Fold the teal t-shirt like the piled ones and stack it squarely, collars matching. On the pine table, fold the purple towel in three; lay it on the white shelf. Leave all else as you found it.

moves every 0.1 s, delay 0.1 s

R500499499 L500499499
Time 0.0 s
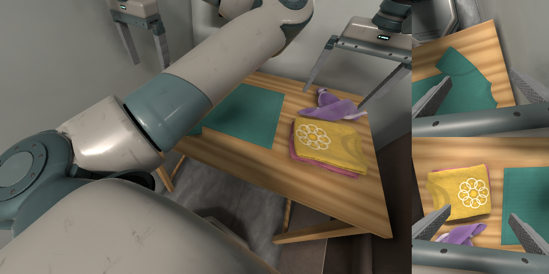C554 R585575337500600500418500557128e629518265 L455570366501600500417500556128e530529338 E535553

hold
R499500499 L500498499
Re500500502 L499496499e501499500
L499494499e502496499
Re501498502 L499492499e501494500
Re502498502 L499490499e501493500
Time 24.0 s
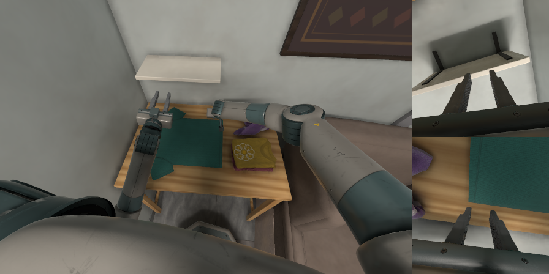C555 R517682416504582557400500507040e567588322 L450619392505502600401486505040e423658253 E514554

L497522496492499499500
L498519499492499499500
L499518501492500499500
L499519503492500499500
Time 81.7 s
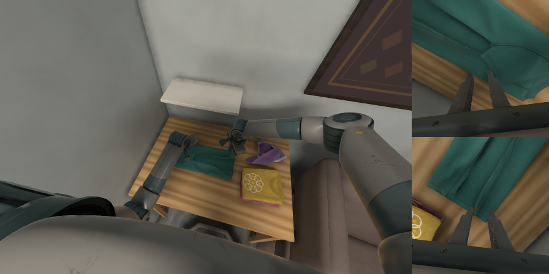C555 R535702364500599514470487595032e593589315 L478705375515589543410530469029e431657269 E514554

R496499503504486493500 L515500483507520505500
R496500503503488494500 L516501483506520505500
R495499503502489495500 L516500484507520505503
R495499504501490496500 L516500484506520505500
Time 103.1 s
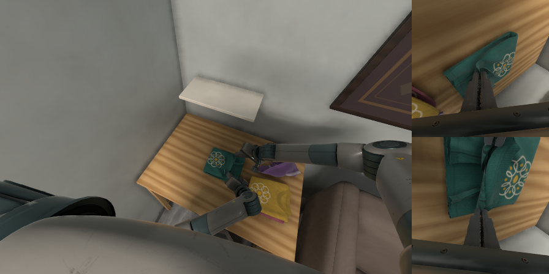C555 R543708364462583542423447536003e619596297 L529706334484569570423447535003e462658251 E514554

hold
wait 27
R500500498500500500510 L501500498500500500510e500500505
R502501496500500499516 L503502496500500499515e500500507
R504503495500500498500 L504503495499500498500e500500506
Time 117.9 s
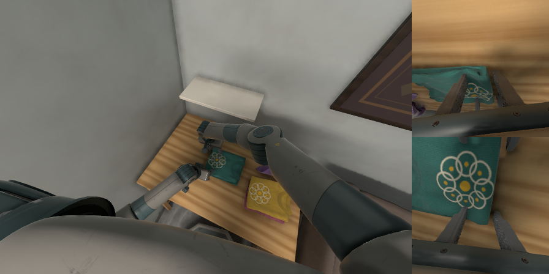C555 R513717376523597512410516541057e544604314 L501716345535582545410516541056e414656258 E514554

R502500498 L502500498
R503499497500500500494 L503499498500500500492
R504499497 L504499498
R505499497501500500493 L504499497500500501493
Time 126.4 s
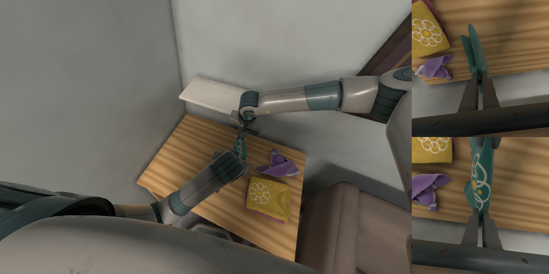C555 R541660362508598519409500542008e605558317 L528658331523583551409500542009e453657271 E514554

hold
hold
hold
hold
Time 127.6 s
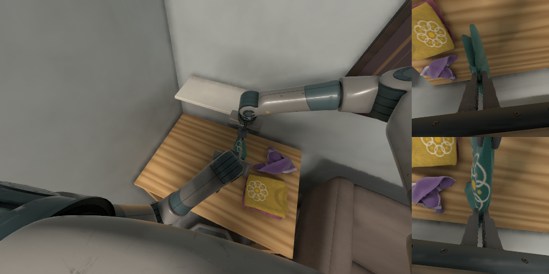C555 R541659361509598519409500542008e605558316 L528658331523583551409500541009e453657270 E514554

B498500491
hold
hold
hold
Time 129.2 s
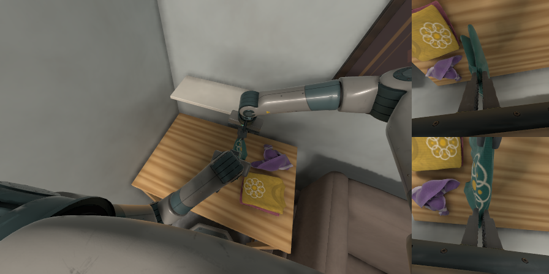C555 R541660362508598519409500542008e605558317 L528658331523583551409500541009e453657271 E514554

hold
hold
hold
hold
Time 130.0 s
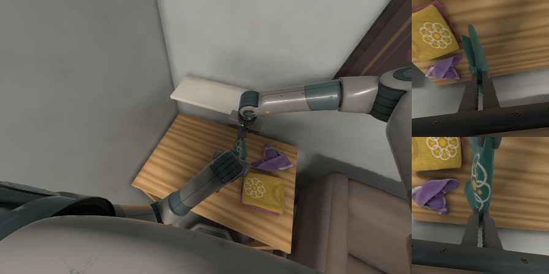C555 R541660362508598519409500542008e605558317 L528658331523583551409500541009e453657271 E514554

hold
hold
hold
hold
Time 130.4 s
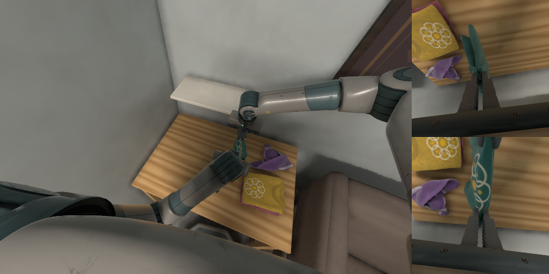C555 R541660362508598519409500542008e605558317 L528658331523583551409500541009e453657271 E514554

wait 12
B500500499
B497501490
B494503476
B490505461
B486507448
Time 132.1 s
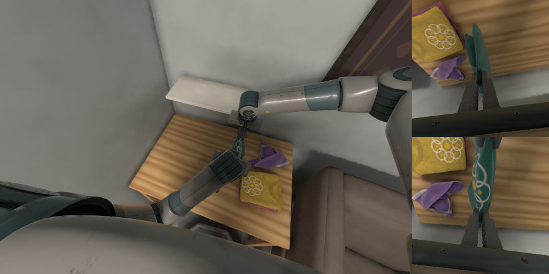C555 R541660361509598519409500542008e605558316 L528658331523583551409500541009e453657270 E514554

B483508438
B482509433
B483509431
B483509433
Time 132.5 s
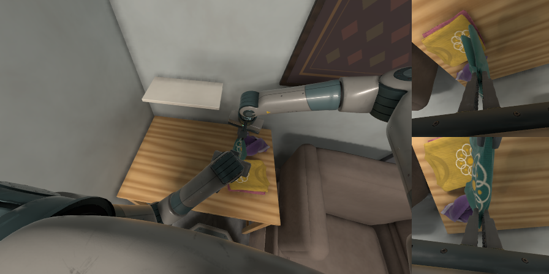C555 R541659362508598519409500542008e605558317 L528658331523583551409500541009e453657271 E514554

B485508440
B487506450
B491504463
B495502478
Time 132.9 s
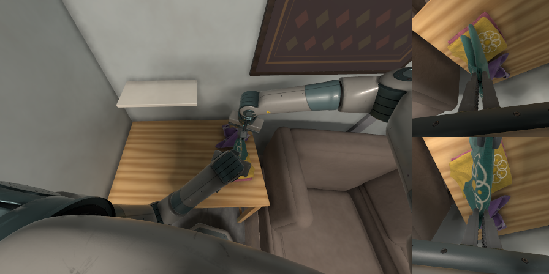C554 R541659362508598519409499542008e605558317 L528658332523583551409500541009e453657271 E514554

hold
hold
hold
hold
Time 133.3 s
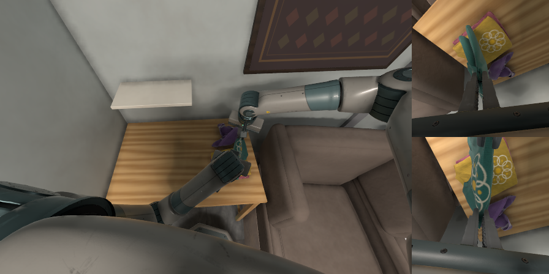C555 R541660362508598519409500542008e605558316 L528658331523583551409500541009e453657270 E514554

hold
hold
hold
hold
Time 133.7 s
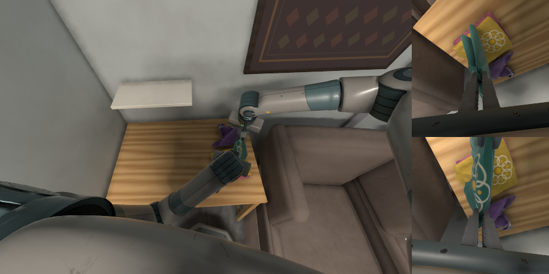C555 R541659362508598519409500542008e605558317 L528658331523583551409500541009e453657271 E514554

hold
hold
hold
hold
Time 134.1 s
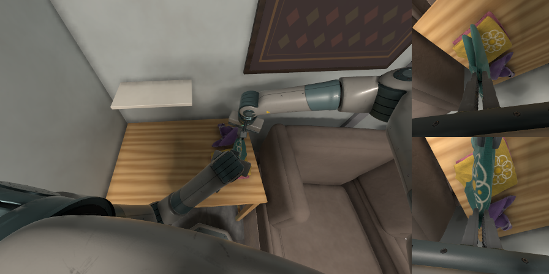C555 R541660362508598519409500542008e605558316 L528658331523583551409500541009e453657270 E514554

hold
hold
hold
hold
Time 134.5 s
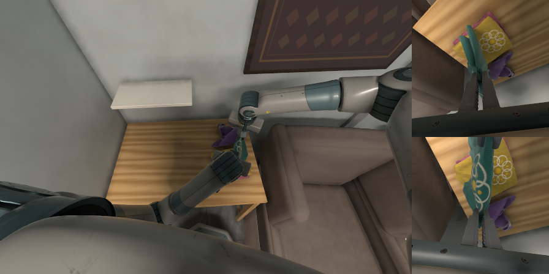C555 R541660362508598519409500542008e605558317 L528658331523583551409500541009e453657271 E514554

hold
hold
hold
hold
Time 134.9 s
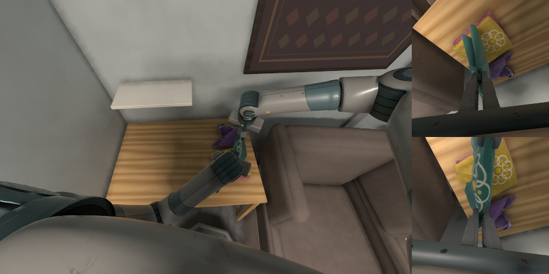C555 R541660362508598519409500542008e605558317 L528658331523583551409500541009e453657271 E514554

hold
hold
hold
hold
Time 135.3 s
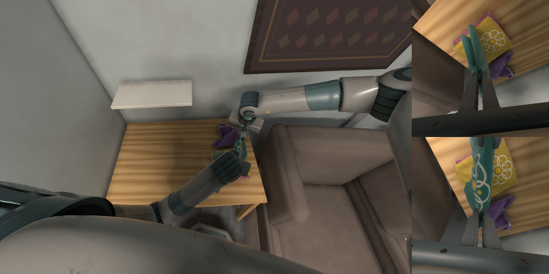C555 R541660362508598519409500542008e605558317 L528658331523583551409500541009e453657271 E514554

hold
hold
hold
hold
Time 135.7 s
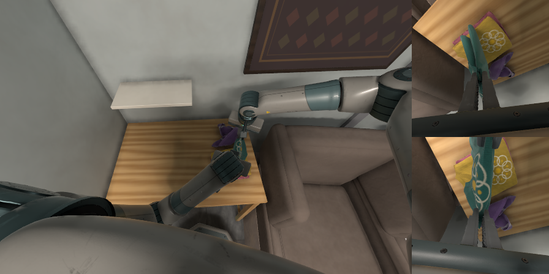C555 R541660362508598519409500542008e605558317 L528658331523583551409500541009e453657271 E514554

hold
hold
hold
hold
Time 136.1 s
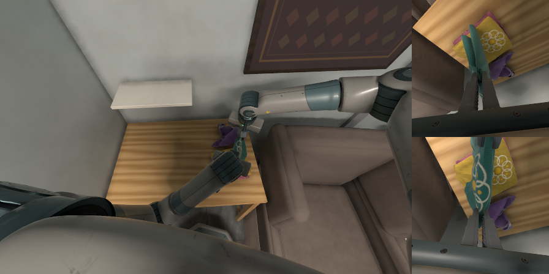C555 R541660362508598519409500542008e605558317 L528658331523583551409500541009e453657271 E514554

hold
hold
hold
hold
hold
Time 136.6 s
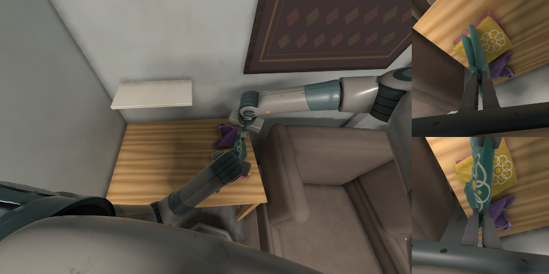C555 R541660362508598519409500542008e605558317 L528658331523583551409500541009e453657271 E514554

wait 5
Le498499505
Le491497520
Le483493536
Le479489547
Le478485551
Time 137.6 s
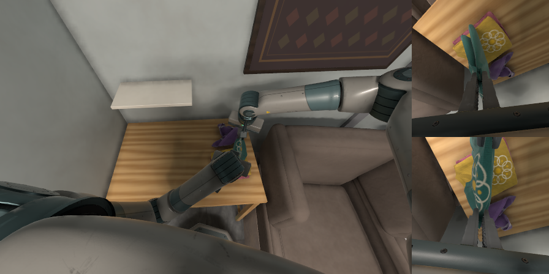C555 R541659362508598519409500542008e605558317 L528658331523583552409499541009e449655280 E514554

Le479483552
Le481480551
Le484478551
Le486475550
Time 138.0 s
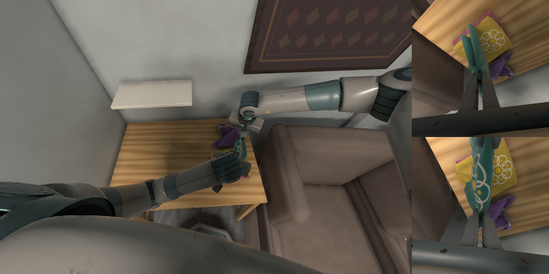C555 R541660361508598519409500542008e605558316 L528658331523583552409499541009e444651292 E514554

Le488473549
Le490470547
Le492468546
Le494466545
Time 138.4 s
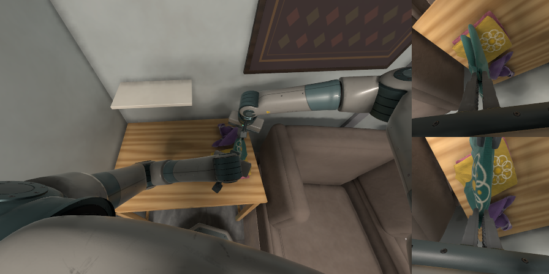C555 R541659361508598519409500542008e605558316 L528658331523583552409500541009e439640312 E514554

Le496465544
Le498463542
Le500461540
Le502459539
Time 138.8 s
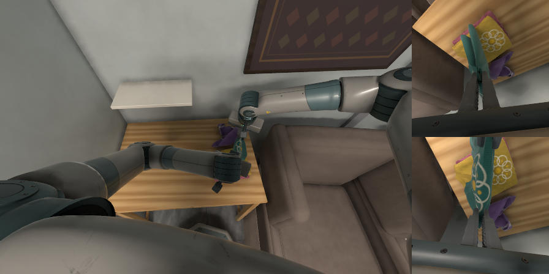C555 R541659361508598519409500542008e605558316 L528658331523583552409500541009e439628325 E514554

Le504457537
Le506456536
Le509454534
Le511453531
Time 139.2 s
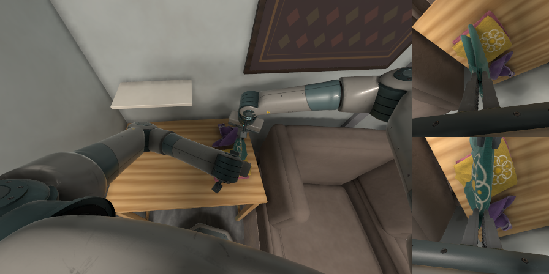C555 R541659361508598519409500542008e605558316 L528658331523583552409500541009e441614337 E514554

Le513452529
Le515451526
Le517450524
Le520448522
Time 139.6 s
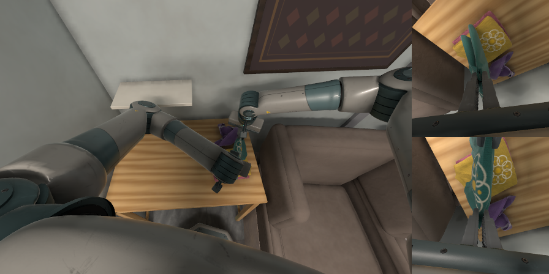C555 R541659361508598519409500542008e605558316 L528658331523583551409500541009e446599346 E514554

Le522447519
Le524447516
R502498500500498500500 L503499500500499500500e525457510
R507498503500495499500 L511499502499496499500e524475503
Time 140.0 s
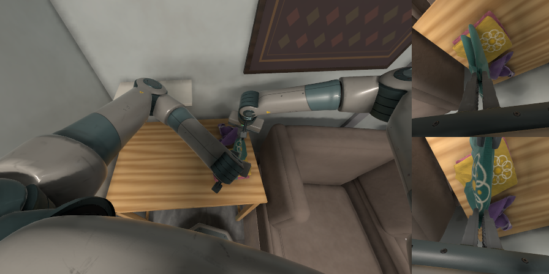C555 R541659361508598519409500542008e605558316 L528658331523583551409500541009e454582352 E514554

R512497506500493498500 L519498503499493499500e524487500
R514498508499491498500 L524498504499491498500e526493497
R515498508499491498500 L525497504499491498500e524497496
R514498508499490497500 L525497504500491497500e522501495
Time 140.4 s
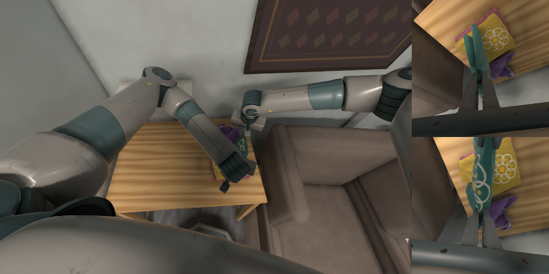C555 R544659363509598519406501535008e607557316 L533658332520583552406501535009e461579352 E514554

R514498508500490497500 L524498504500491497500e520504494
R512498507500490497500 L524498504500491497500
R512498507500491497500 L523498504499490497500
R512498506499491498500 L523498505499490497500
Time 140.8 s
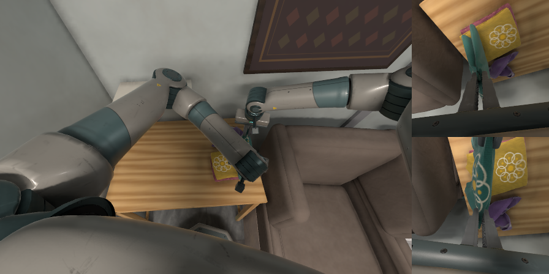C555 R549659366509598519403504524008e608555315 L542658334517583554403504524009e469580350 E514554

R512499506499490498500 L524499505499490497500
R512499506500490497500 L524499505500491497500
R512499507500490497500 L525499505500491497500e522505490
R512499507500490497500 L526499507501490497500e523504490
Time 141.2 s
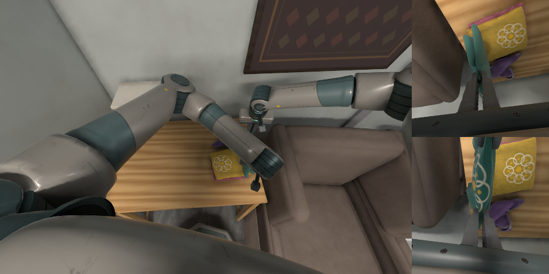C555 R553659368509598520401507513008e610554314 L550658336513583554401507513009e475583347 E514554

R512499507500490497500 L527499507500490497500e524504489
R512500506500489497500 L526500507500490497500e523505488
R511500506501489498500 L524500506500490497500
R509500505501490498500 L522500506500490497500
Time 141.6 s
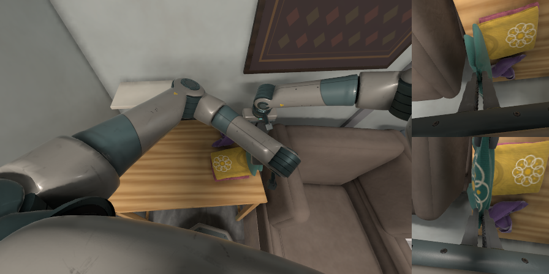C555 R557659371510597521401510501008e611554313 L559658338509583556400510502009e483584343 E514554

R507500504500490497500 L517500505501490497500
R504500503500490497500 L513500503501490497500
R502501501500491497500 L507501501501491497500
R499503500 L502503500
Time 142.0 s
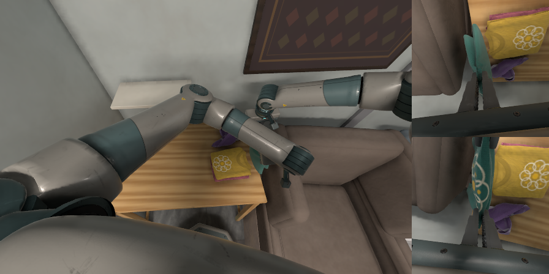C555 R560660373510597522402513488008e612553312 L566659341504582557402513488009e490587339 E514554

R497505499 L497504499
R494507498 L494506499500499499500
R492508498500500499500 L492508498
R491509498 L490510498500500498500
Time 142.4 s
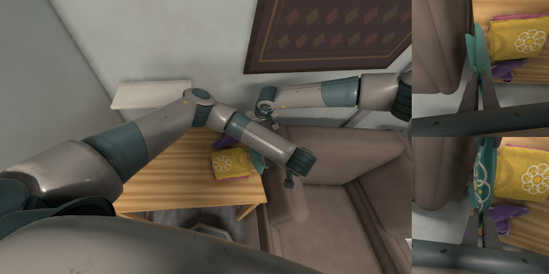C555 R560661373511597523402514485008e611554313 L566660341503582557402514485009e490588338 E514554

R489509498501500498500 L489510498
R488510497 L488510497500500498500
R486510497501499498500 L487509497500499498500e489505504
R485510496500500498500 L485510497500499498500e488505504
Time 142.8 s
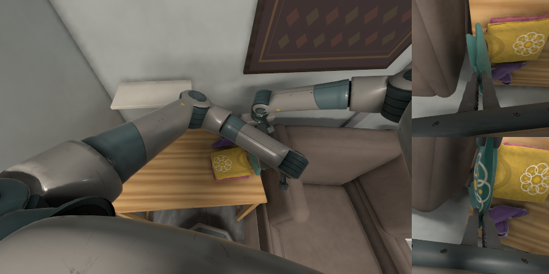C555 R557665373512597523402516485008e608557314 L563664340505582557402516485009e487591339 E514554

R483510497500500497500 L483510497500499497500
R481510497500500497500 L482511496
R480511497 L481511496500500498500
R481511496501500498500 L481512496501500498500
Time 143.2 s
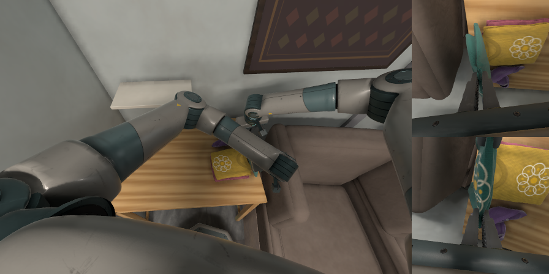C555 R551669372515596523403519485008e601560318 L557668339507582557403519485009e481594340 E514554

R482512496501500497500 L481512496501500497500
R482512496 L482512497e478516501
R482513496501499497500 L482512497500500497500e478515501
R482513496501499497500 L481513496500500497500e479514501
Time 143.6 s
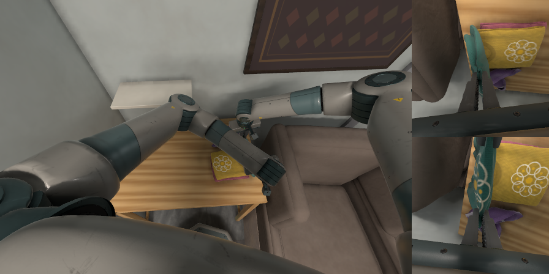C555 R545673371517596524403521485008e595564320 L552672338509581558403521485008e474598341 E514554

R482513497501500497500 L482513497501500496500e480511501
R482513497500500497500 L482514496e481510501
R482514496500500497500 L483515496501499497500e481511500
R483515496501500497500 L483515496500499497500e481510500
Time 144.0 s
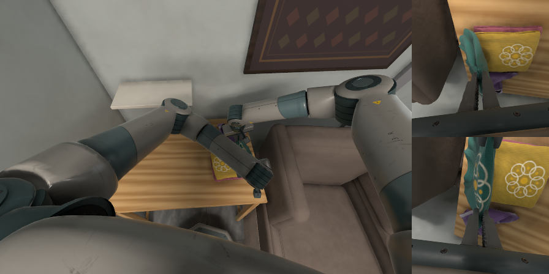C555 R540678370521595524404525485008e588568322 L546677338512580559404525486008e468602341 E514554

R485512497501500497500 L485512497500500497500
L491507498
hold
L499500498
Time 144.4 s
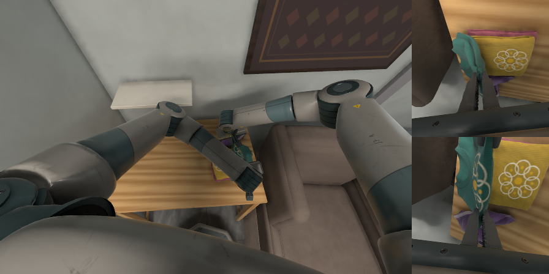C555 R535682369523594525405528486008e584571323 L542681337514580559405528485008e465604341 E514554

hold
hold
hold
hold
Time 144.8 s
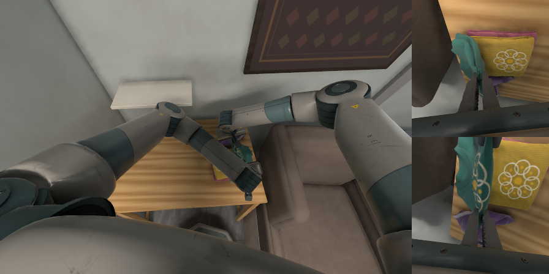C555 R535682369523594525405527486008e583571323 L542681337514580559405527485008e464604341 E514554

R494504498500500499500 L494504498500500499500
R489510497500500498500 L489510498500500498500
R484514496500500497500 L484515497501500497500
R482515497501499497500 L483516497501500496500
R482516496501499497500 L482516496e482509498
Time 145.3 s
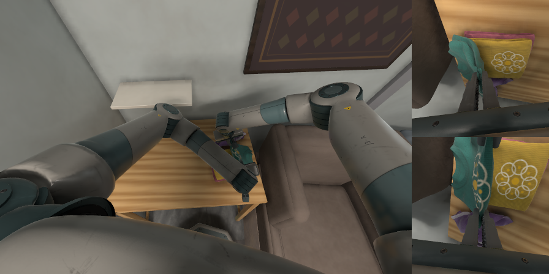C555 R532685369525594525405529486008e579573323 L539684337515579559405529486008e461606340 E514554

R483516496501500497500 L483516496500499497500
R484516496501500497500 L484516497500499497500e478514495
R485516497501500497500 L485516496500500496500e474521490
R486516497501500497500 L485517496501500497500e474520490
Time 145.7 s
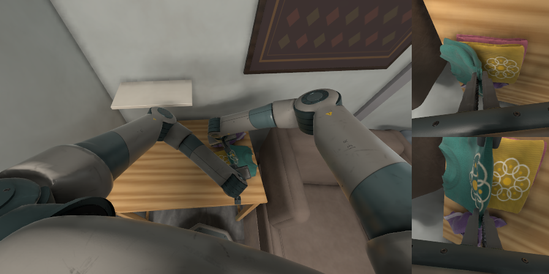C555 R526691368528592525407533486008e570580323 L533690335518579559407533485008e453612338 E514554

R486516497 L486516497
R486515497500500498500 L486516497501500498500
R487515497e482521495 L487516497500500498500
R487515496501499498500e485525492 L488515497500500498500e481512492
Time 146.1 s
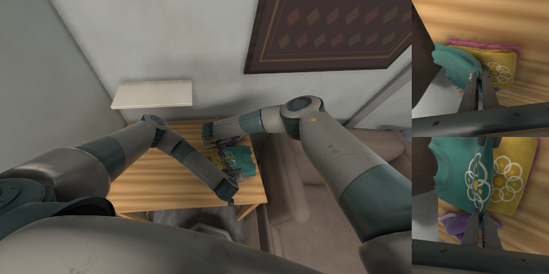C555 R522697367531592525407535486008e563585322 L528696335520578560407535486008e447616336 E514554

R488515497e486525492 L488515497e478516488
R488515497 L488515496500500498500e479516487
R489514497500500499500 L489514498
R493510498 L492510498
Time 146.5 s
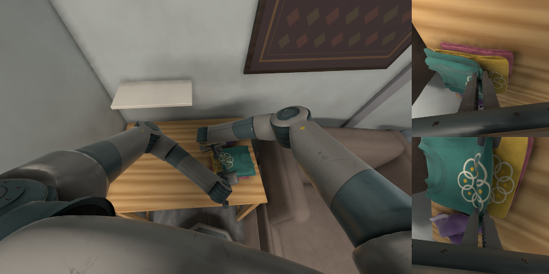C555 R518703367532591526408537486008e558592320 L524701334522577560408537486008e440621332 E514554

R496505498
hold
hold
hold
